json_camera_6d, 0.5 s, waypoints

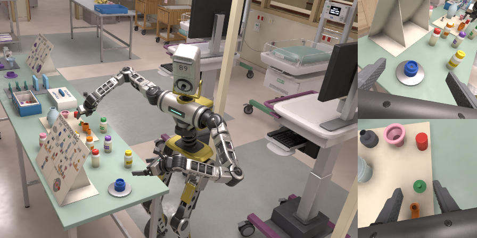R -619 -19 2229, -49 48 72, 71 -26 65, 55. L -174 224 1625, -84 14 53, 45 -38 81, 110. Base. Camera 1159, 10 -88 -46
{"right": {"position": [-0.619, -0.019, 2.229], "rotation": [-0.506, -0.835, 0.216, 0.710, -0.261, 0.654], "gripper": 0.055}, "left": {"position": [-0.174, 0.224, 1.625], "rotation": [-0.314, -0.915, -0.251, 0.448, -0.376, 0.811], "gripper": 0.110}, "base": [0.000, 0.000, 0.000]}

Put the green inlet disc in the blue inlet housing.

{"right": {"position": [-0.637, 0.009, 2.259], "rotation": [-0.504, -0.836, 0.217, 0.712, -0.261, 0.652], "gripper": 0.025}, "left": {"position": [-0.174, 0.225, 1.625], "rotation": [-0.314, -0.915, -0.251, 0.448, -0.377, 0.811], "gripper": 0.110}, "base": [0.000, 0.000, 0.000]}
